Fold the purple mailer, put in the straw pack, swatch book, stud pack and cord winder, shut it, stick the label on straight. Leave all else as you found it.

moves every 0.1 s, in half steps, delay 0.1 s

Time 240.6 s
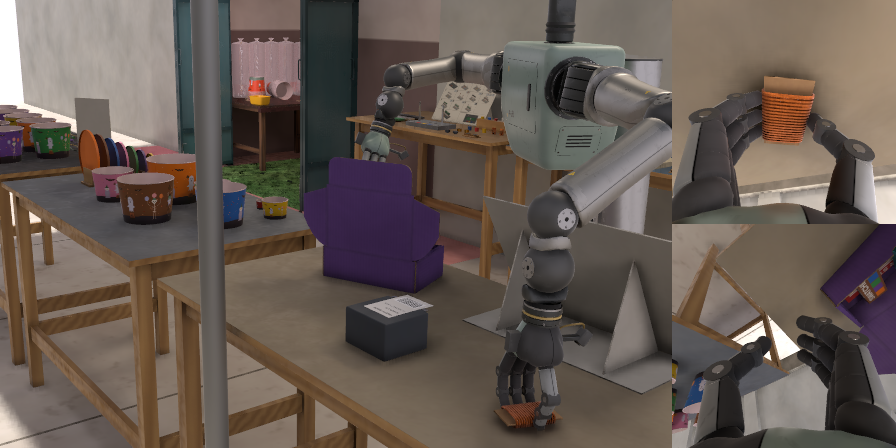C515 R518618787467590470522476405030t500476645i523523647m500523647r477523647e595543859 L576653537493600498527500404049t500535644i523469646m500468647r477468647e637546571

L441452586
L426452609
L425456617
L427456618
L429456615
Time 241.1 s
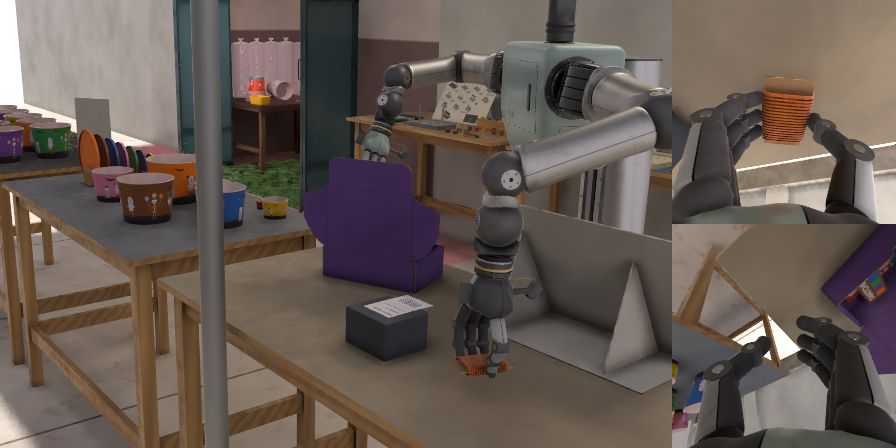C515 R518618787468590470522476405030t500476645i523523647m500523647r477523647e595543859 L559642561493600498527500404049t500535644i523469646m500468647r477468647e634544571

L431452616
L434450616
L435446614502500501500
L436442612
L437438615e408460525
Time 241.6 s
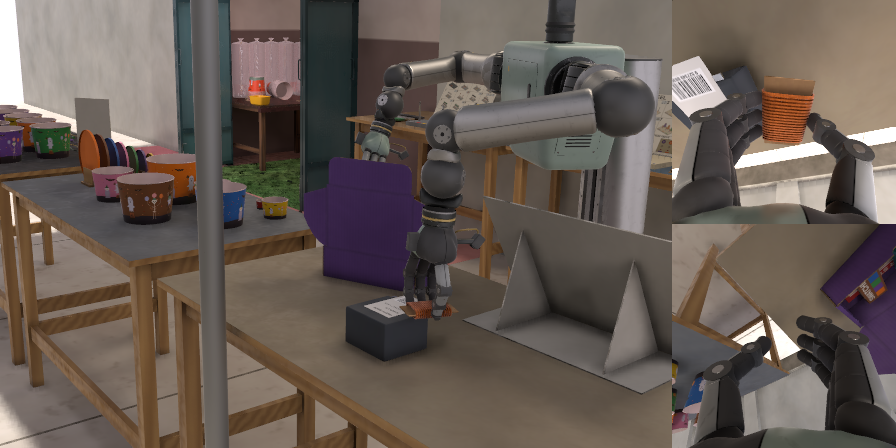C515 R518618787467590470522476405030t500476645i523523647m500523647r477523647e595543859 L540628592493600498527500404049t500535644i523469647m500468647r477468647e615540572

L439436615503500500500e404436537
L441432613e405418548
L443430610e408414560
L445428611e416422567
L446426610e424424575
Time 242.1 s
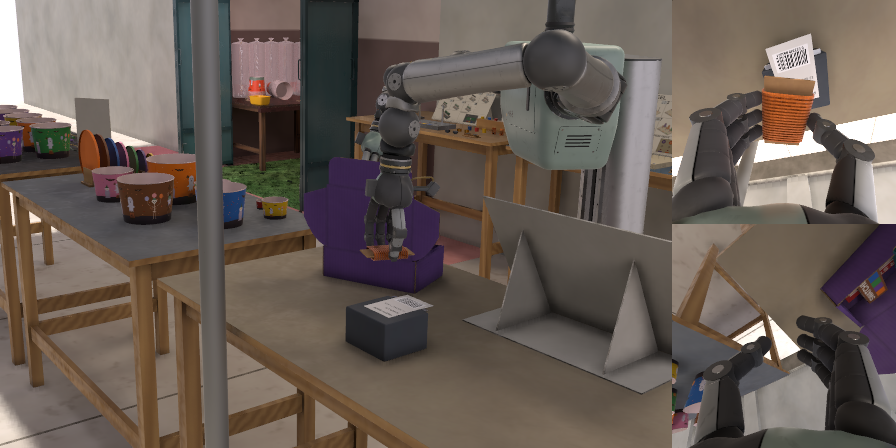C515 R518618787467590470522476405030t500476645i523523647m500523647r477523647e595542859 L524610622493600498527500404049t500535644i523469647m500468647r477468647e590522583

L447426605e429434582
L450430598e439442582
L471456564e463464555
hold
hold
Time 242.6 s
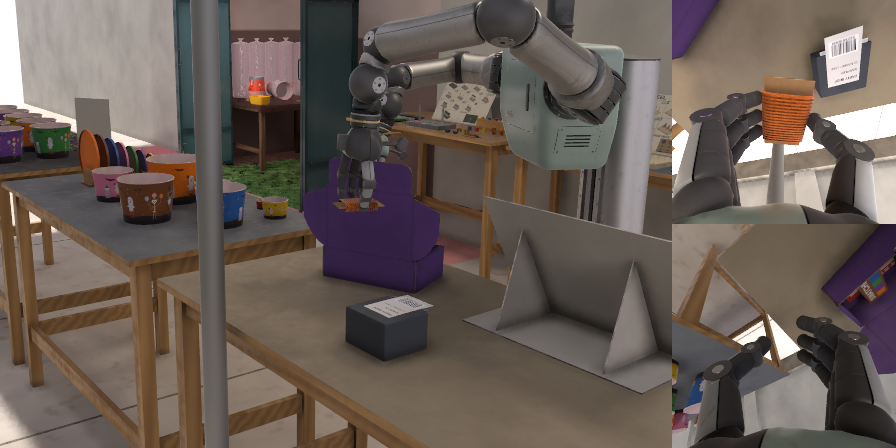C515 R518618788468590470522476406030t500476645i523523647m500523647r477523647e595543859 L512595646494600498528499404049t500535644i523469647m500468647r477468647e574506602

hold
L502500497
hold
hold
L501500498
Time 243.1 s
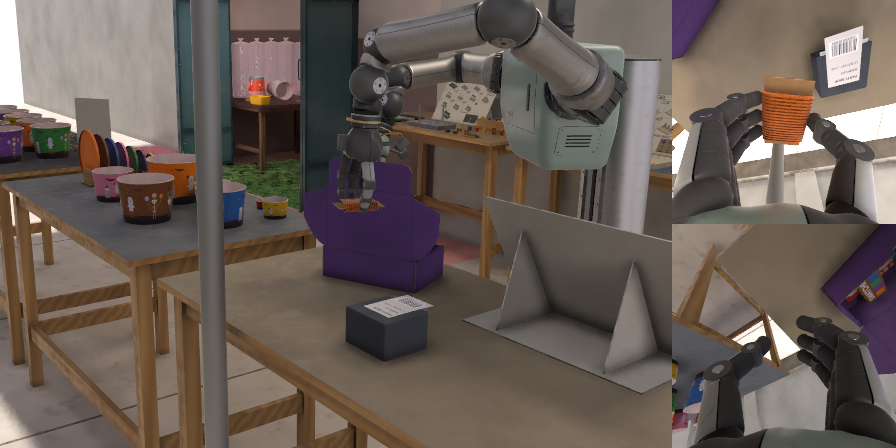C515 R518618787467590470522476405030t500476645i523523647m500523647r477523647e595543859 L512595645493600498527500404049t500535644i523469647m500468647r477468647e574506602

hold
hold
hold
hold
B499498502
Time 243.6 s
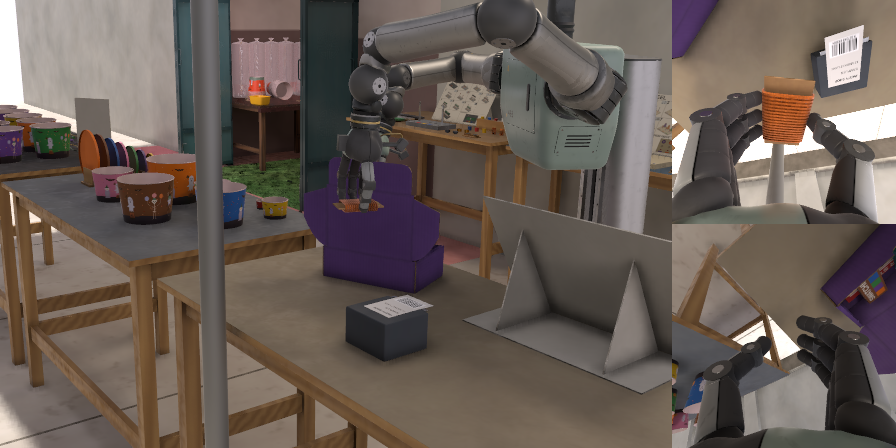C515 R518618787467590470522476405030t500476645i523523647m500523647r477523647e595543859 L512595645493600498527500404049t500535644i523469647m500468647r477468647e574506602

B498493507
B496486515
B493478523
B491470530
B489463537
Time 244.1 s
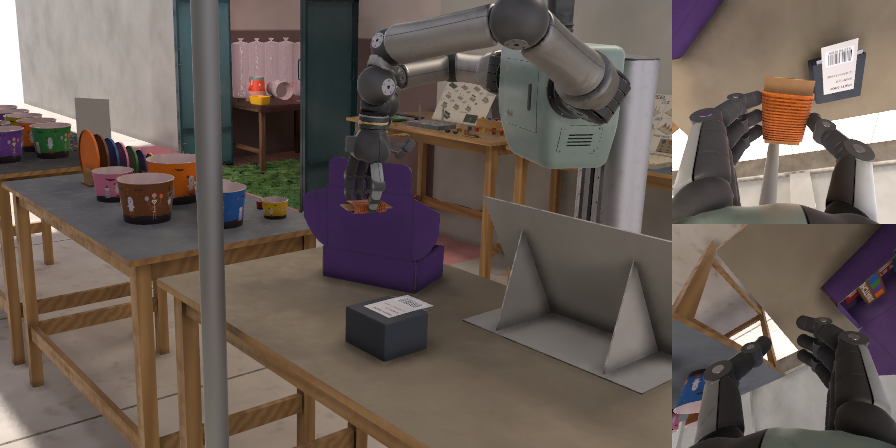C515 R516618787469590468528477407030t500476645i523523647m500523647r477523647e590543863 L517596645493600498533500405049t500535644i523469647m500468647r477468647e580506605

B488457544
B486452549
B485447555
B484442560
B484437564
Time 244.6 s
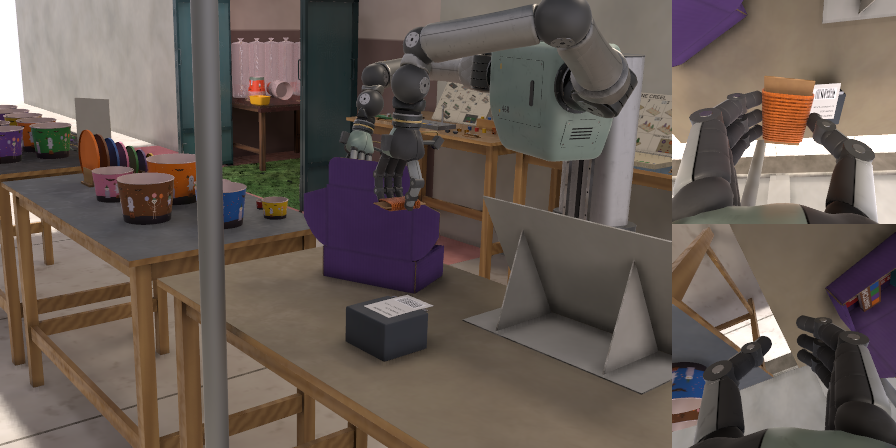C515 R508618790475590463544476413030t500476645i523523647m500523647r477523647e569543878 L535595651494600497549500413049t500535644i523469647m500468647r477468647e602506621

B483434567
B483433568
B482431571
B482430571
B482431570
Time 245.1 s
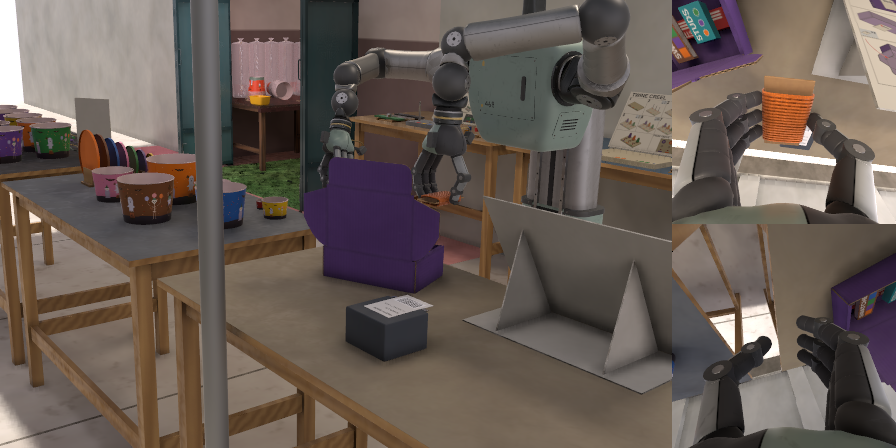C515 R496618792486590458565476427030t500476645i523523647m500523647r477523647e533543891 L558595664495600495570500428049t500535644i523469647m500468647r477468647e630506651

B483435567
B483436566
B484440561
B485444557
B486449553
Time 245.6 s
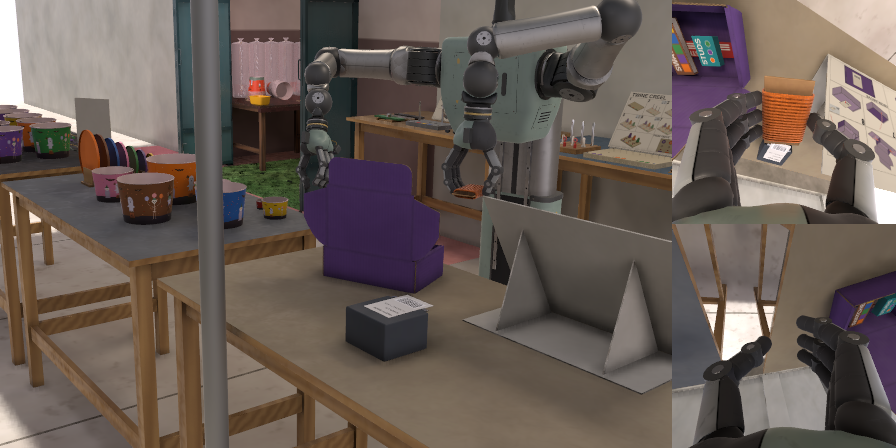C515 R485618791496590456580476445030t500476645i523523647m500523647r477523647e495543896 L576595681496600494585500448049t500535644i523469647m500468647r477468647e649506688

B487453548
B489460541
B490467534
B492475527
B494482519
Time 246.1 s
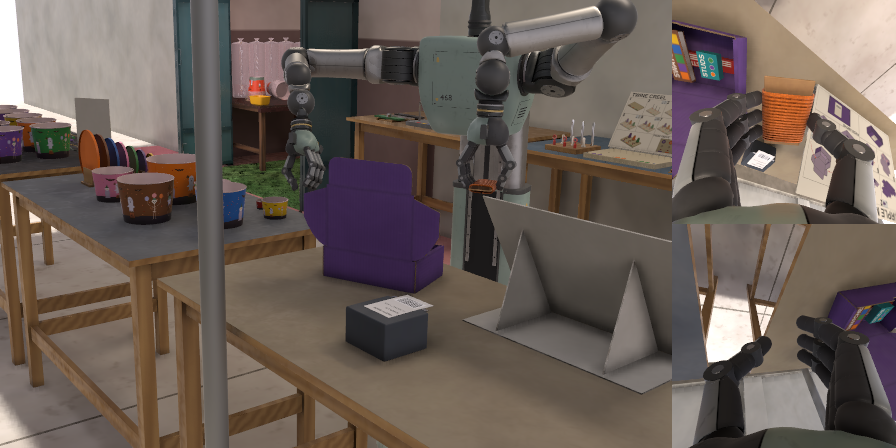C515 R477618788504590456588476459030t500476645i523523647m500523647r477523647e470543893 L585595695497600493592500462049t500535644i523469647m500468647r477468647e657506714

B497489511
hold
hold
hold
hold
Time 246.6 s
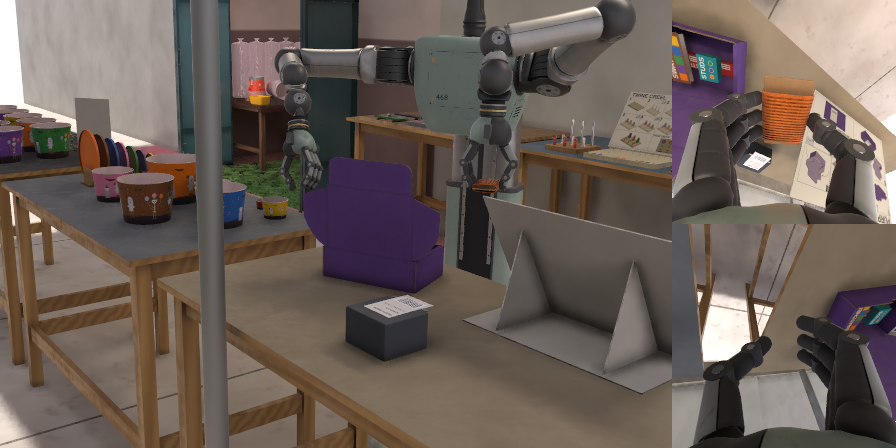C515 R476618787505590456589476461030t500476645i523523647m500523647r477523647e464543892 L587595697497600493593500464049t500535644i523469647m500468647r477468647e658506720

hold
hold
hold
hold
hold
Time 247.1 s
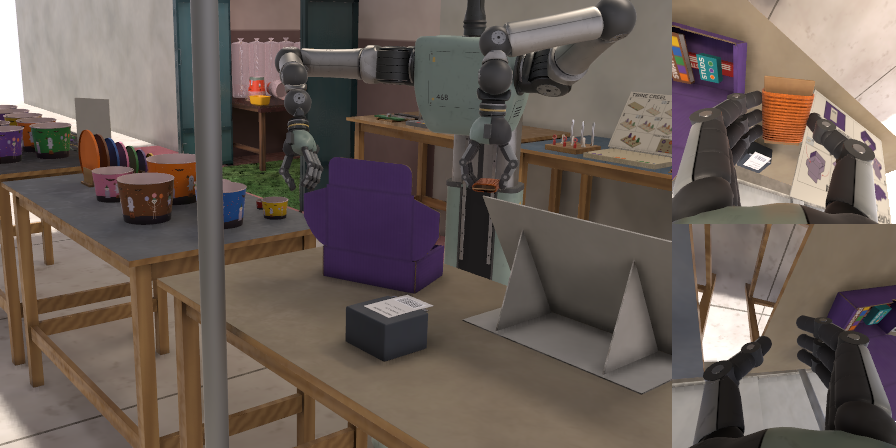C515 R476618787505590456589476461030t500476645i523523647m500523647r477523647e465543892 L586595697497600493593500464049t500535644i523469647m500468647r477468647e658506720

L460522519500504500500
L414546540500506500500
L389552549500508500500
L388546547500508500500e389520500
L391540547499506502500e387520509
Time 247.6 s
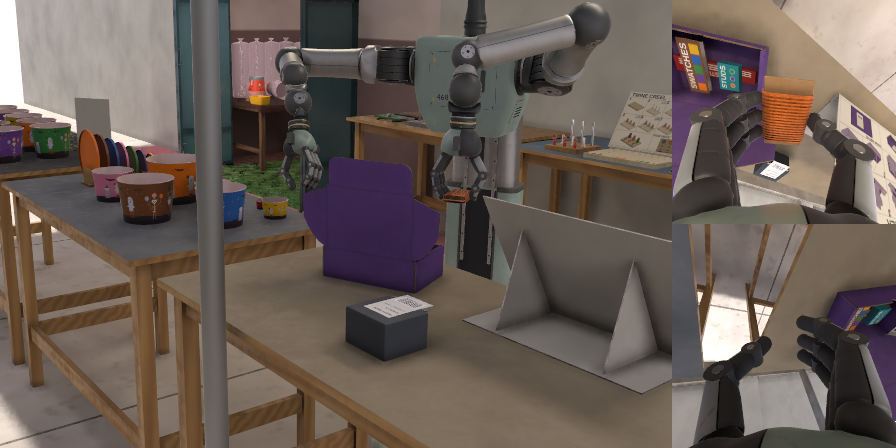C515 R477618787505590456589476461030t500476645i523523647m500523647r477523647e465543892 L571603703498600494592500461049t500535644i523469647m500468647r477468647e643510718

L394536549499506502500e389524516
L394534549500506503500e389530523
L391536547500508503500e389532533
L392544545500508500500
L400554544500508500500
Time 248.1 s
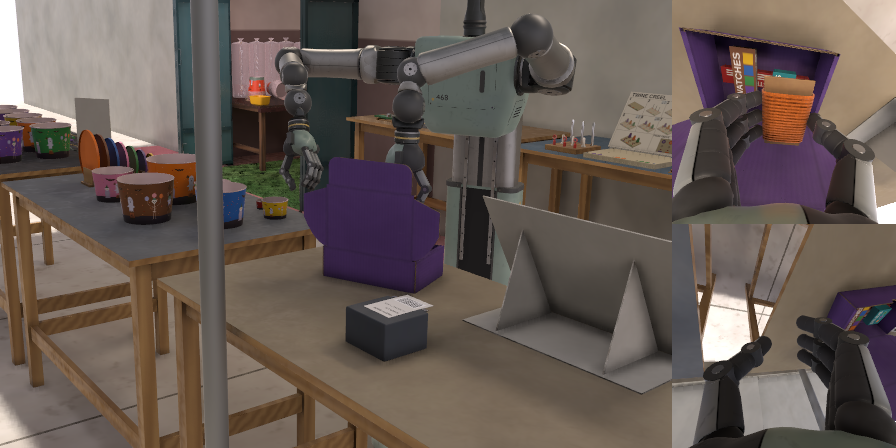C515 R477618787505590456589476461030t500476645i523523647m500523647r477523647e465543892 L540614715497600494589500455049t500535644i523469647m500468647r477468647e613516723

L423576534499508502500
L448592525499506502500
L479560511499504502500
L496520502
hold
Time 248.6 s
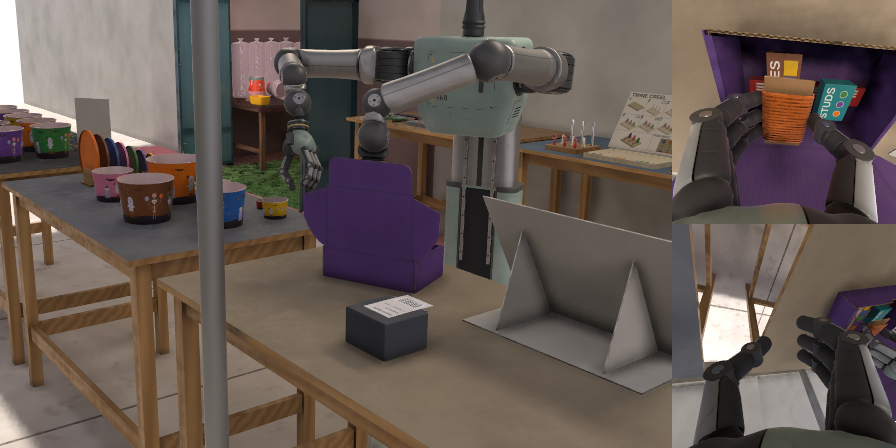C515 R476618787505590456589476461030t500476645i523523647m500523647r477523647e465543892 L521633723497600494586499450049t500535644i523469647m500468647r477468647e592531733

L506498502500500503500
hold
L503498500
hold
hold
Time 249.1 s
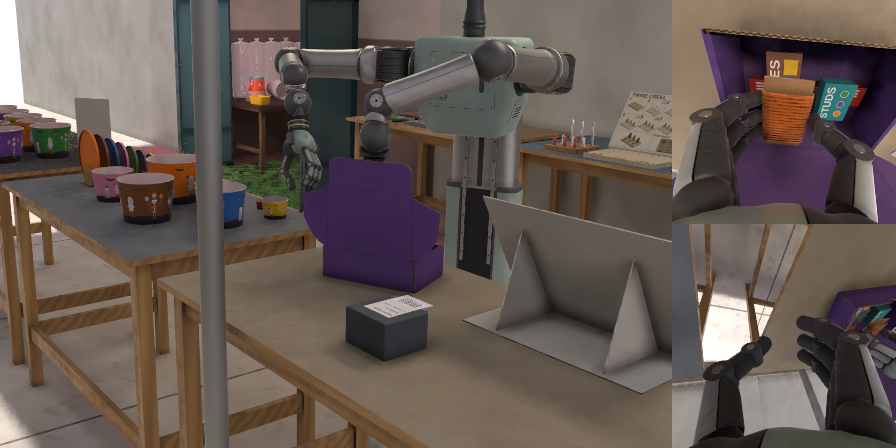C515 R476618787505590456589476461030t500476645i523523647m500523647r477523647e465543892 L521633723496600494586500449049t500535644i523469647m500468647r477468647e593531732

L504496501t500485498i500509498m500509498r500509498
L507496500
hold
hold
hold
L501524498
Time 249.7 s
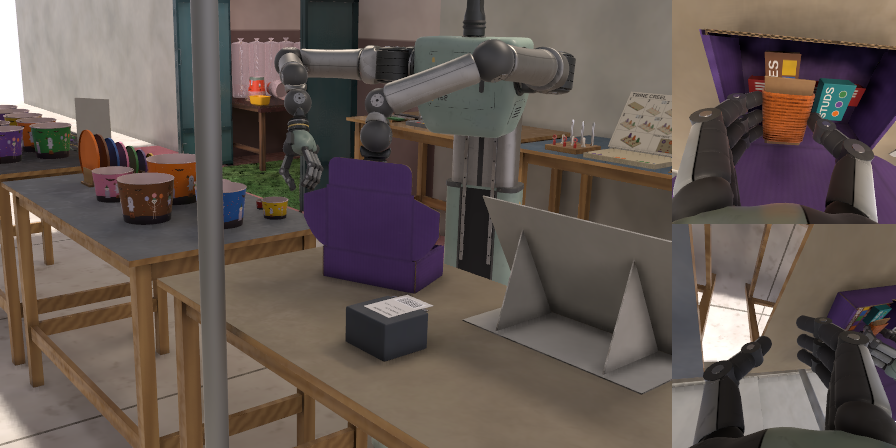C515 R477618787505590456589476461030t500476645i523523647m500523647r477523647e465543892 L522633723496600494586500449049t500536645i523469646m500469647r477468647e593531732

L500546497
L501546498e485526509
L503532500e488520509
L504520501e494516505
Re500496497 L504512501
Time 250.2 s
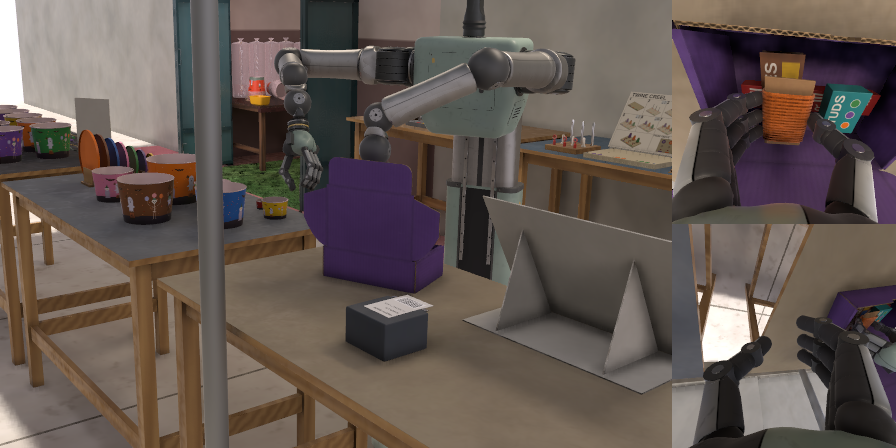C515 R476618787505590456589476461030t500476645i523523647m500523647r477523647e465543892 L521642722496600494586500449049t500536645i523469646m500469647r477468647e591536733

hold
L502498501
hold
hold
hold
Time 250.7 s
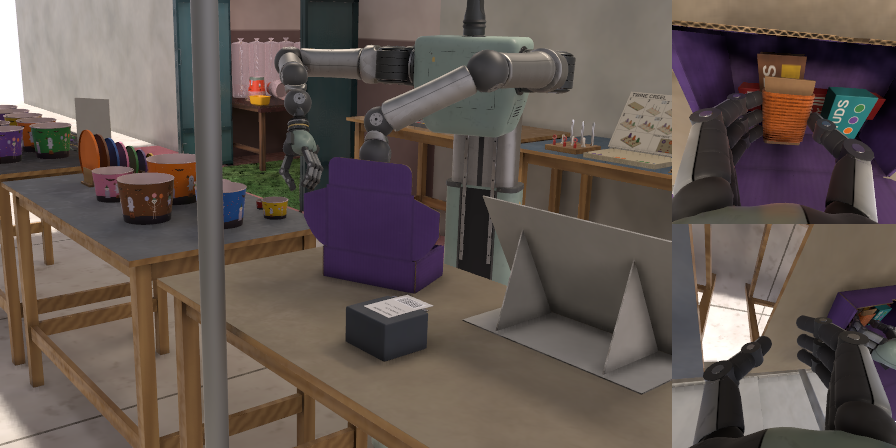C515 R476618787505590456589476461030t500476645i523523647m500523647r477523647e465542892 L521644722496600494586500449049t500536645i523469646m500469647r477468647e591537733

hold
Lt500492499i500504499m500504499r500504499
Lt500499500i500501500m500501500r500501500
Lt500501500i500499500m500499500r500499500
hold
Lt500501500i500499500m500499500r500499500
Li500498500m500499500r500499500
Lt500505500i500495500m500495500r500495500
Lt500508499i500492500m500492500r500492500
Lt500505500i500493500
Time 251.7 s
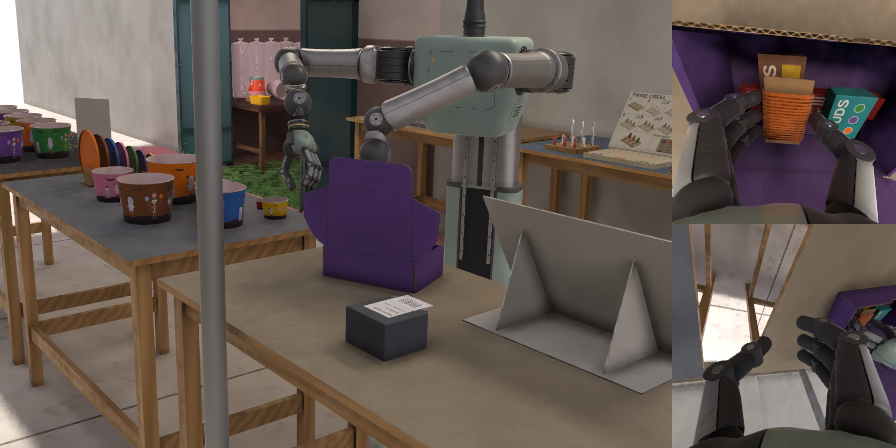C515 R476618787505590456589476461030t500476645i523523647m500523647r477523647e465542892 L521644722496600494586500449057t500540645i523465646m500465647r477464647e591537733

Lt500502500
hold
Lt500499500
hold
L503496500
L504490501
L503476502
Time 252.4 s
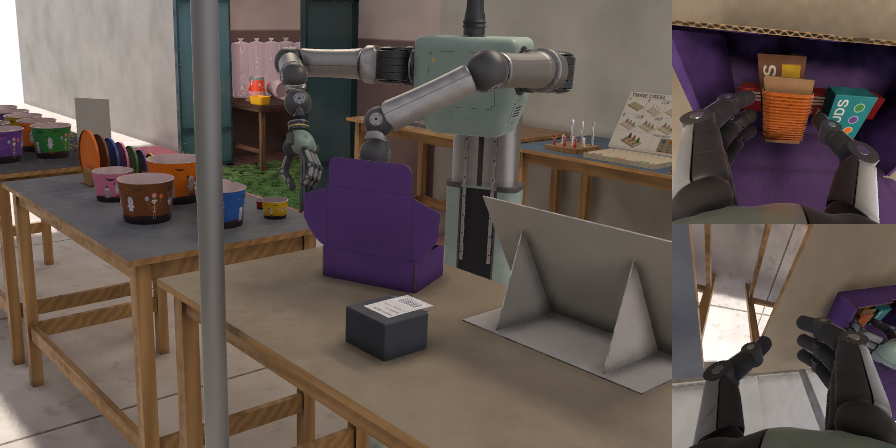C515 R476618787505590456589476461030t500476645i523523647m500523647r477523647e465542892 L521643722496600494586500449066t500543645i523460646m500460647r477459647e591537733

L503458502
L505436504
L524434495498500506500
L553450477497502518500
L578476461498502526500
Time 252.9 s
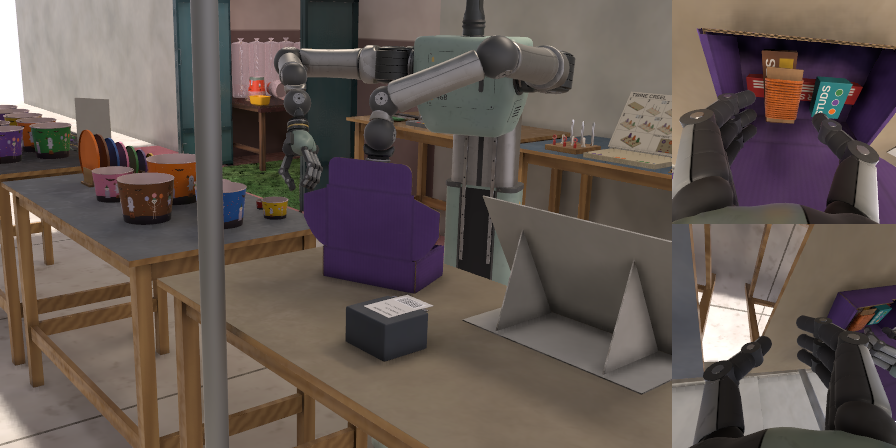C515 R476618787505590456589476461030t500476645i523523647m500523647r477523647e465542892 L524630722493599493586503449066t500543645i523460646m500459647r477459647e596529730

L592492452498502529500
L576500463497502523500
L537500485499502512500
L507500500
hold
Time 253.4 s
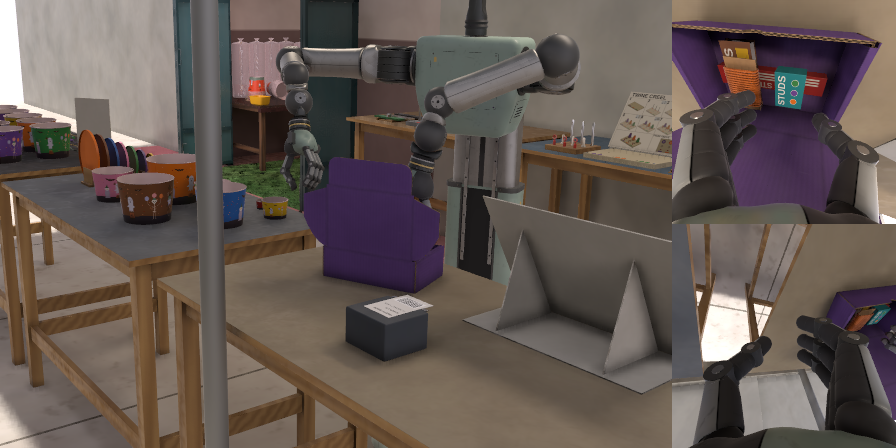C515 R477617787504590456589477461030t500476645i523523647m500523647r477523647e465542892 L540629713474596491583517447066t500543645i523460646m500459647r477459647e625527716

hold
hold
hold
L506498499
hold
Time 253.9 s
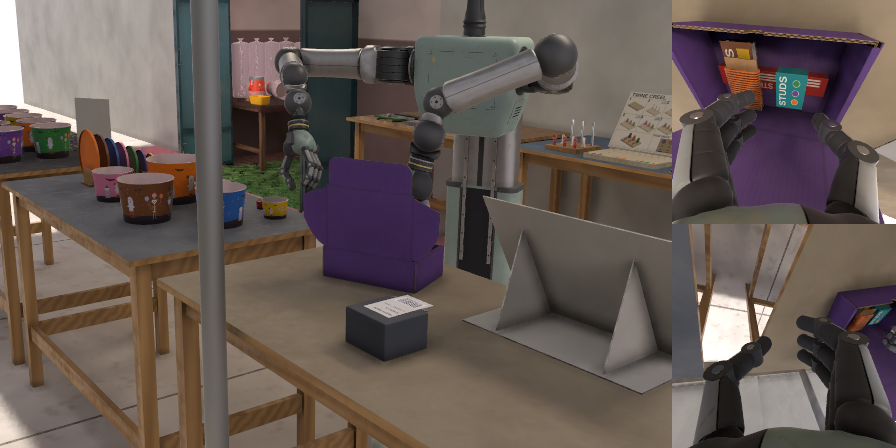C515 R477618787505590456589476461030t500476645i523523647m500523647r477523647e465542892 L540629714475596491583517447066t500543645i523460646m500459647r477459647e626527716

hold
R506484469509514482500t500498500i500502500m500502500r500502500 L502502501t500498500i500502500m500502500r500502500
R512470436518528461500t500496500i500503500m500503500r500503500 L502506501t500495500i500505500m500505500r500505500
R512462419521532453500 L501510498
R511462420523532454500 L503510500t500495500i500505500m500505500r500505500
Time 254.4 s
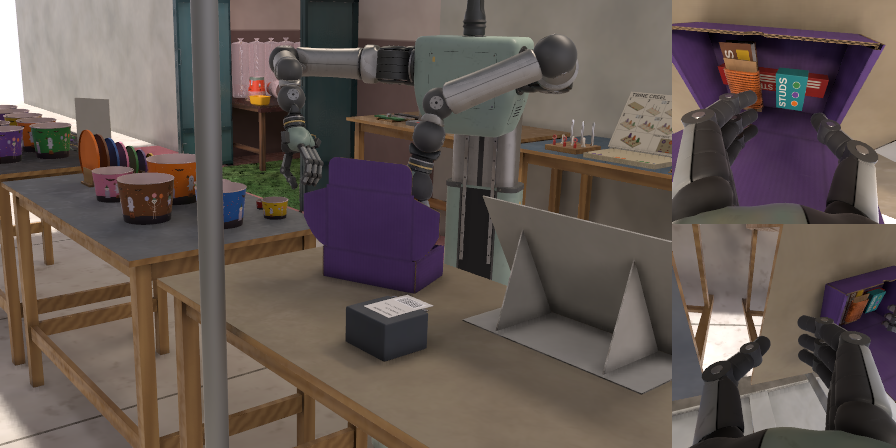C515 R478614779516591462578464448034t500474645i523525647m500525647r477525647e461541882 L540630714475596491583517447060t500541645i523462646m500462647r477462647e625527716

R509458423523532454500 L503508502t500495500i500505500m500505500r500505500
R507456425521534453500 L504506505t500495500i500505500m500505500r500505500
R504454422521534453500 L502506504t500495500i500505500m500505500r500505500
R503456421523532454500 L502508501t500495500i500505500m500505500r500505500e490502503
R501454417520532455500e508486400 L503508500t500495500i500505500m500505500r500506500
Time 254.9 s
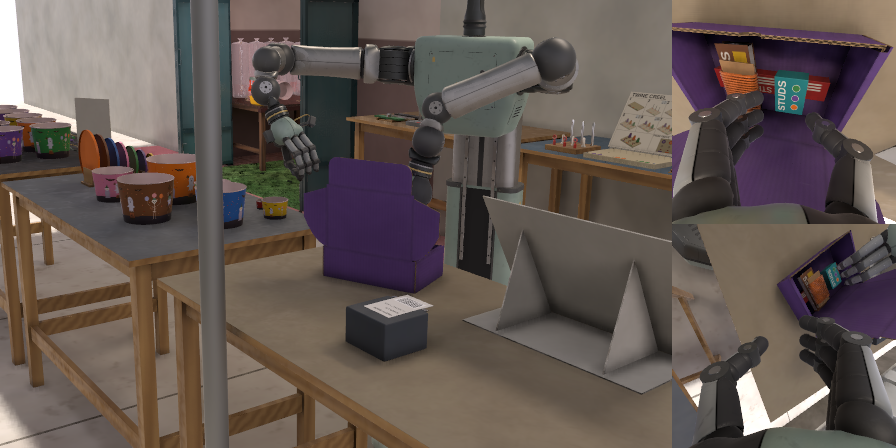C515 R480603758546584472538453420036t500472645i523526647m500526647r477526647e457538855 L540633714475596491583517447047t500534645i523469646m500469647r477469647e625529716

R501454417520534455500e515480405 L503508500t500494500i500505500m500506500r500506500
R501454420521534456500e522476406 L503506502t500494500i500505500m500505500r500506500
R503454421520532455500e528484405 L502508504t500494500i500505500m500505500r500506500
R507458425520532455500 L500508503499498502500t500494500i500505500m500506500r500506500
R512466429520534455500 L502508501t500494500i500505500m500506500r500506500
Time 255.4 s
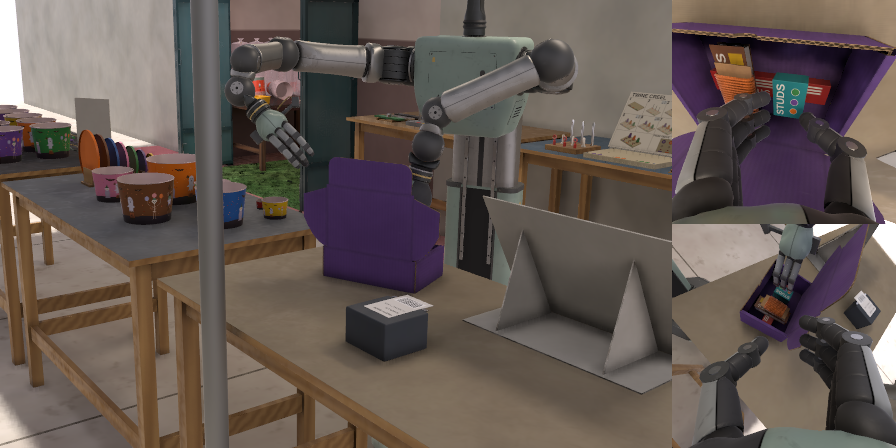C515 R480591735570565470493465407037t500472645i523526647m500526647r477526647e462533830 L540635714475596491583517447032t500527645i523477646m500477647r477477647e624530716

R520476432521534453500e525530441 L502508501500500500500t500494500i500505500m500506500r500506500
R529484436521534453500e516546459 L502506501t500494500i500505500m500506500r500506500
R544498443520532455500e509570479 L503506502t500494500i500505500m500506500r500506500
R551510453519530459500 L503506502t500494500i500505500m500506500r500506500
R535508474514520473500 L502504501t500494500i500505500m500506500r500506500
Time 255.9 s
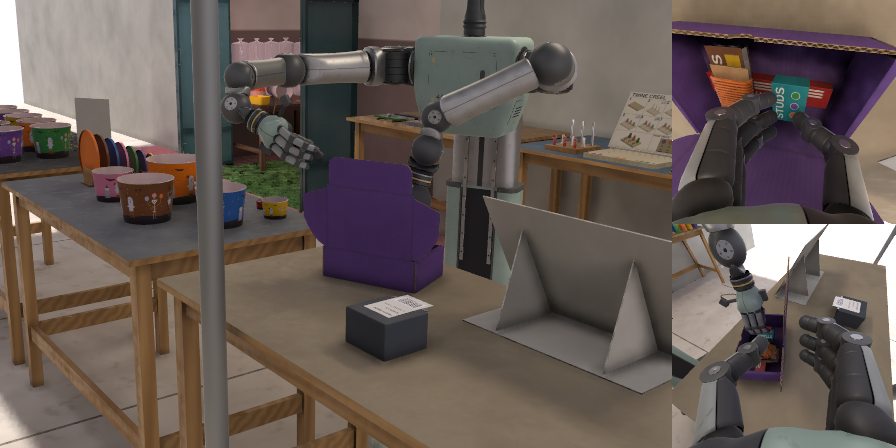C515 R488586717582539458456496410037t500472645i523526647m500526647r477526647e467543817 L539638714475596491583517448015t500518645i523484646m500486647r477486647e623531716

R513500493 Lt500494500i500505500m500506500r500506500
R504496501498502499500 Lt500494499i500505500m500506499r500506499
Lt500494499i500505500m500506499r500506499
Lt500495500i500505500m500504500
Lt500495500i500505500r500502500
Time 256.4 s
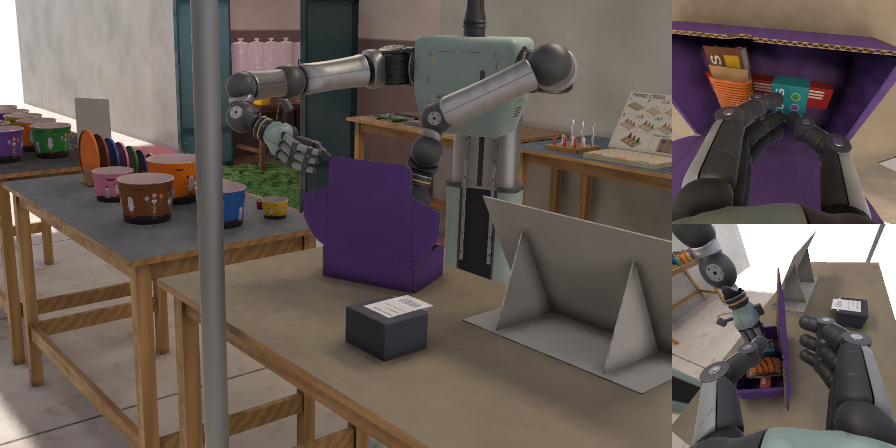C515 R491587715582534454450504413037t500472645i523526647m500526647r477526647e467551818 L539638714475596491583517448000t500510645i523491647m500494646r477495646e623532716

Lt500498499i500501499m500502499r500501500
R508498503 L502498501t500488494i500506497m500508496r500506497
L500498503t500493497i500503499m500506498r500504499
R508498503 Lt500497499i500500501m500504499r500501500
Lm500504499
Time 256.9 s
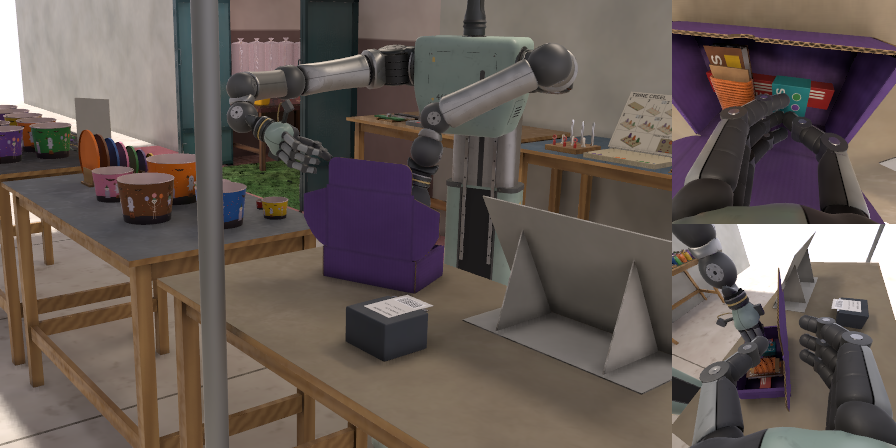C515 R491587715582534454450503413037t500472645i523526647m500526647r477526647e467552819 L539638714475596491583517448000t500507644i523497645m500493647r477499645e623532716

hold
hold
R525506494499500502500t500503500i500496500m500497500r500496500 L503510500
R545514487496500502500t500505500i500495500m500495500r500494500 L503520500t500498499
R551518483i500495500m500495500 L503520500
R541514483t500504500i500495500m500495500r500494500 L503514500
